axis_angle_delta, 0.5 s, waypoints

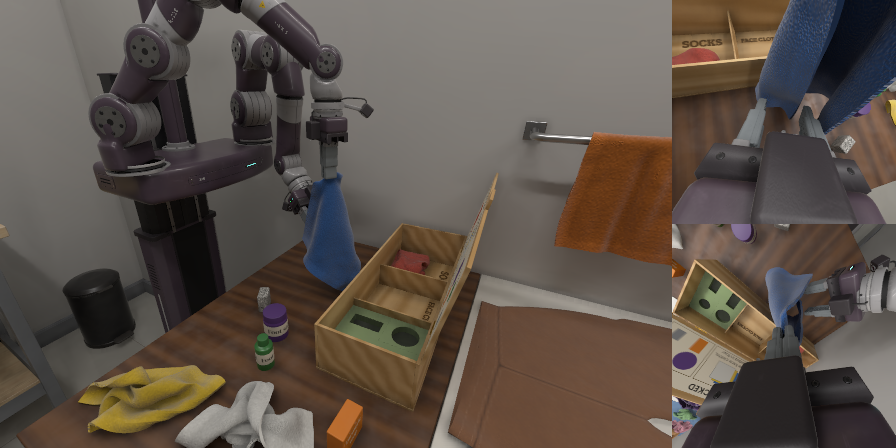R 441 23 342, 1 0 -100, -83 56 0, 4. L 399 66 172, 70 -26 -66, -33 -94 2, 49. Base. Camera 813 -585 532, -46 79 -41, 87 50 -1

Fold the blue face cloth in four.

right position: 0.0 0.0 0.0; rotation: 0.05 -0.15 0.99 0.3; gripper: 0.0
left position: 0.6 0.6 -0.4; gripper: 1.2
base: 0.0 0.0 0.1
